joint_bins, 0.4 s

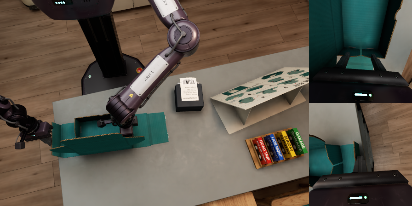R joints 50 57 -76 95 -44 -20 114, 517 -225 61, 35 23 -91, 0 -97 -24, 0. L joints 79 25 -102 80 -71 -8 54, 502 110 86, 1 0 -100, -100 1 -1, 67. Torso joints 821. Base. Camera 741 189 1075, -32 4 -95, 13 99 0

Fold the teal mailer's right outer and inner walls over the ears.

126 115 122 98 131 156 120 37 128 129 128 130 129 127 127 153 129 128 128 128
